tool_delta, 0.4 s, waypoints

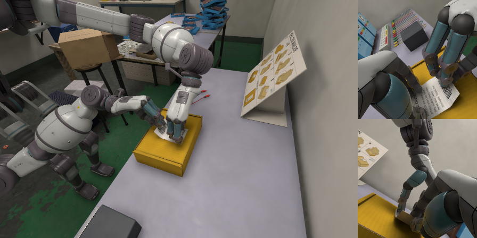R -95 427 419, 65 71 -27, 66 -70 -26, 0, tips 22 48 152, 30 65 155, 6 65 154. L -21 442 390, -1 100 -1, 35 1 94, 32, tips 21 -31 153, 30 -84 155, 6 -84 155. Base. Camera 533, -4 70 72, 100 5 0

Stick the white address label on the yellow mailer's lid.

R499511501498500500500t500498500i500502499m500502500 L519501503500500500501t500500500i500500500m500501500 B500500500
